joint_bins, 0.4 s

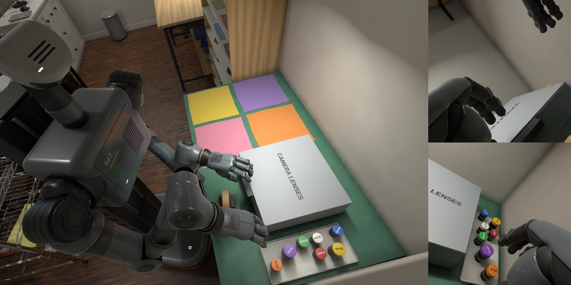R joints 15 6 -18 137 -4 -115 21, 467 -160 986, 0 0 -100, 100 0 0, 96, tips 17 -13 122, 29 106 124, 6 107 125, -18 107 121. L joints -23 12 -44 126 -55 -37 49, 455 36 894, 63 -11 -77, -76 13 -64, 51, tips 17 -13 124, 27 -81 125, 6 -80 125, -16 -80 121. Torso joints 621. Base. Camera 495 -309 1599, -18 57 -80, 98 13 -13

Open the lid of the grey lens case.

128 128 128 128 128 128 128 255 128 128 128 128 128 128 128 128 128 128 128 128 127 131 132 116 115 138 148 132 128 129 128 128 128 128 128 129 128 128 128 128 128 128 128 128
